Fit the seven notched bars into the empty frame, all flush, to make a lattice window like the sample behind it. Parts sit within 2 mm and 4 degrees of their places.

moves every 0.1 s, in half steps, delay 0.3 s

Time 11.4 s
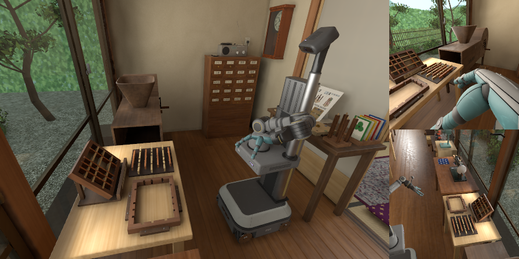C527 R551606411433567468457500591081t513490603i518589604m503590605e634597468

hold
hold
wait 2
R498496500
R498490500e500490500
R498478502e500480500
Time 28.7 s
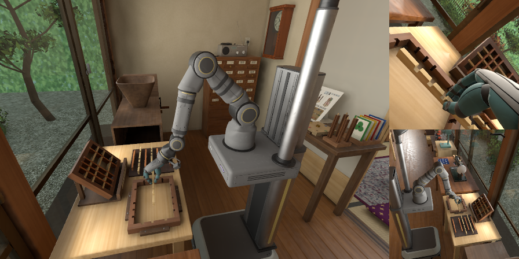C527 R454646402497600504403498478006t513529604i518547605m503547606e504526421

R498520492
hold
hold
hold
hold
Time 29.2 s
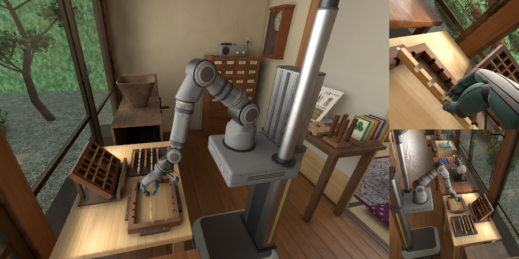C527 R454651394497600505403498478006t513529604i518547605m503547606e502530414

hold
R498498502
R499498504
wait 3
R502500500502502498500
R504502499
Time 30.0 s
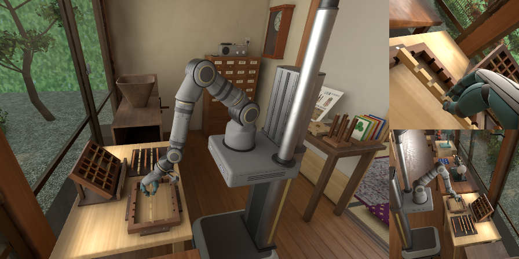C527 R454650394497600505403498478006t513529604i518547605m503547606e502530415

R502504500
hold
R500504502
R500506502502500500500
R500508500
R500506498500500500500
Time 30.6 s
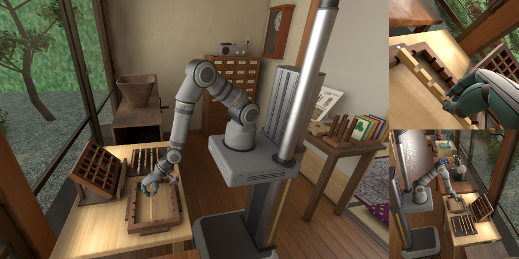C527 R454651394498600505402499478006t513529604i518547605m503547606e502531414

R500506500
R500504502496500499500
hold
hold
hold
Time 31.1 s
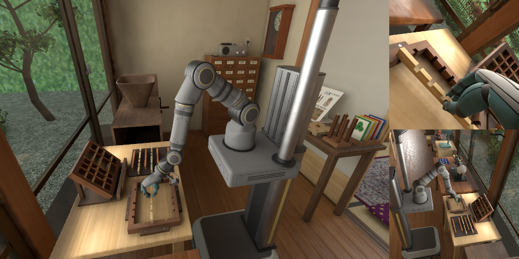C527 R454653394498600506402499479006t513529604i518547605m503547606e502532413

R500502502
hold
R498504502
hold
hold
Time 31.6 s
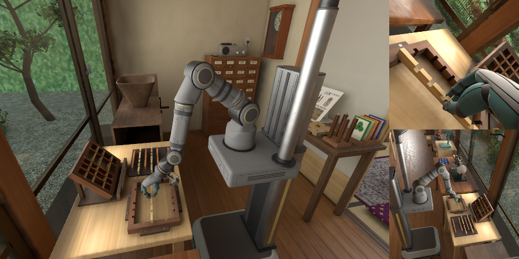C527 R454653394499600504402500478006t513529604i518547605m503547606e501532414

R500500500
hold
hold
hold
R500504500
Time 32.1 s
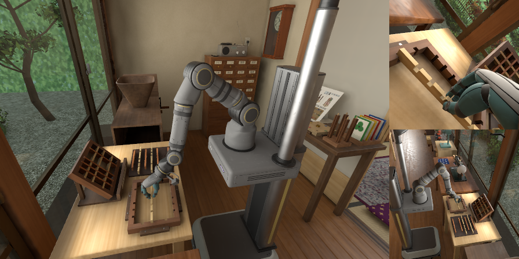C527 R454654394499600504402500478006t513529604i518547605m503547606e501532414

R500508500
R500514500
R498516500
R498516502
R500512502
R500506500
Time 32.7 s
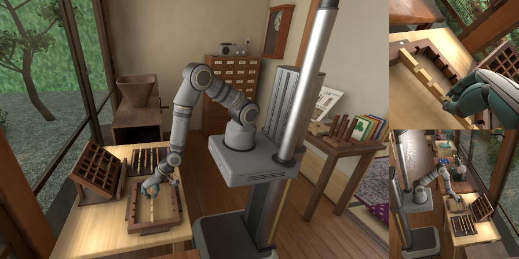C527 R454655394499600504402500478006t513529604i518547605m503547606e500534414

R500502500
hold
hold
Rt500501500i500499500
Rt500499500i500499500m500499500
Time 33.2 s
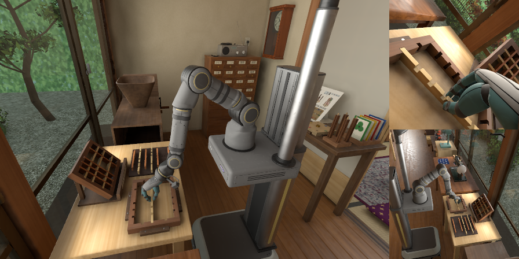C527 R454657394499600504402500478006t513529604i518547605m503547606e498536414

Ri500501500m500501500
Rt500498500i500502500m500502500
Rt500498500i500503500m500503500
Rt500497500i500504500m500504500
Rt500499500i500504500m500504500
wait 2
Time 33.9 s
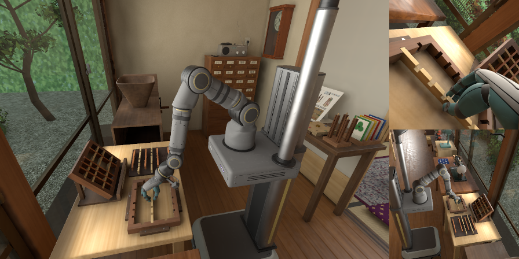C527 R454658394499600504402500478011t513526605i518550606m503550606e498536414

hold
R500494500
R500482500
R497466507
R492452520
R480452543498500502500
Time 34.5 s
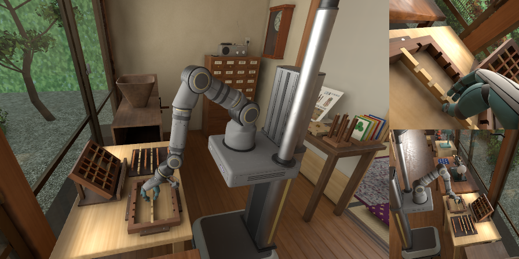C527 R454657394499600504402500478014t513526605i518553606m503553606e499535414

R470460572
R459474596497500505500
R454486612497500505500
R451494618495502505500
R451498618495502505500
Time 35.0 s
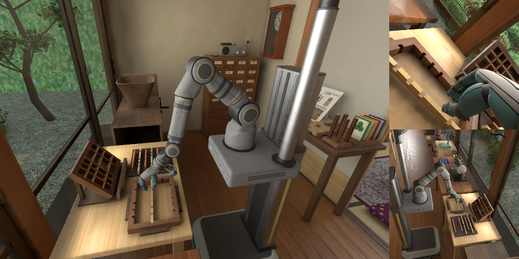C527 R451648402498600504402498478014t513526605i518553606m503553606e502529420

R451500618497502507500
R451500616497500507500
R451500616497500507500e506528607
R451500618495502507500
R451502616495502507500
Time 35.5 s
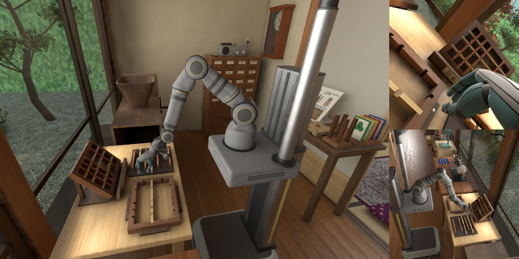C527 R440647428493600501402494479014t513526605i518553606m503553606e499530441

R451504616495502507500
R453508610
R459514598499500504500
R470520574499500504500
R483524544
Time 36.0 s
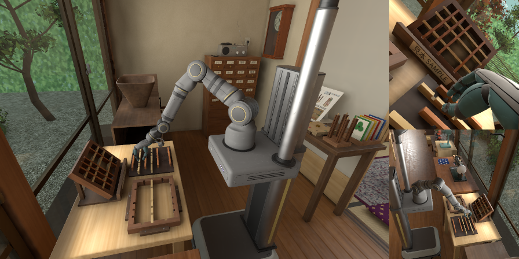C527 R427648456488599498403488480014t513526605i518553606m503553606e503541470

R493520518
R496512503
hold
hold
hold
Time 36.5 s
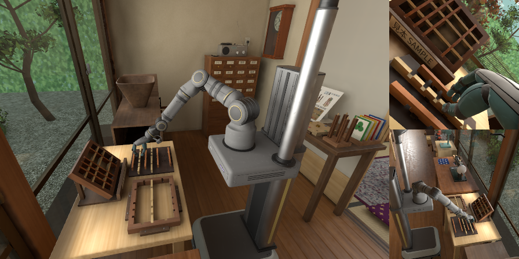C527 R423652466486599497403486480014t513526605i518553606m503553606e507551480

hold
hold
hold
R502500498
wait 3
R499508496
R499518496
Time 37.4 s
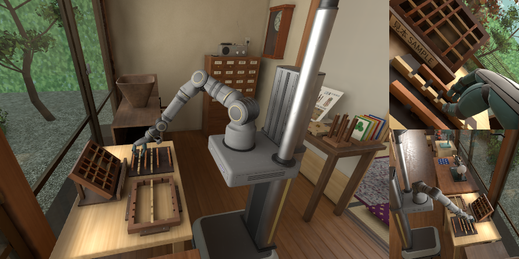C527 R423652466486599497403486480014t513526605i518553606m503553606e507551480

R499524496
R500522500
R500514500
hold
hold
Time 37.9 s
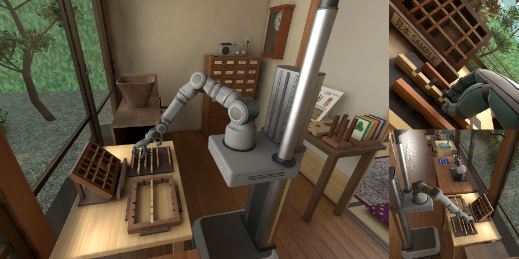C527 R423656466486599497403486480014t513526605i518553606m503553606e505553479

hold
Rt500504500i500496500m500497500
Rt500506500i500494500m500494500
Ri500494500
Rt500505500i500494500m500494500
Rt500502499i500498499m500499499
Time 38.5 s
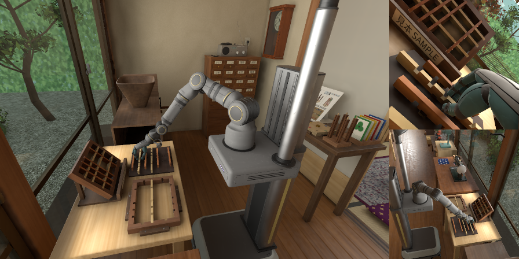C527 R423657466486599497403486480009t513528605i518550606m503551606e505554479

hold
hold
R500494500
R500486500
R500474500
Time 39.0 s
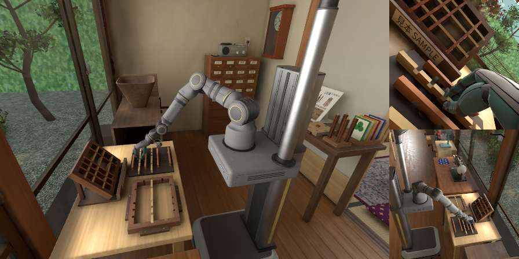C527 R423657466486599497403486480006t512530605i518548605m503548605e505554479

R500468500
R498466500
R500470500
R500480500
hold
